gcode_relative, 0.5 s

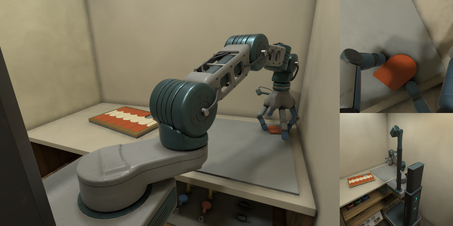R 675 -310 26, 0 0 -100, 23 -97 0, 59, tips 0 -39 157, 124 0 138, 0 39 157, -124 0 138. Base. Camera -203 -281 379, 83 44 -33, 45 -89 -5

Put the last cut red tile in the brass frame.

G91 G1 X0.1 Y-0.1 Z-0.4 A0.0 B0.0 C0.0 S40.3
M100 (thumb) 0.0 6.1 -0.7
M100 (index) -1.2 0.0 1.1
M100 (middle) 0.0 -7.4 0.1
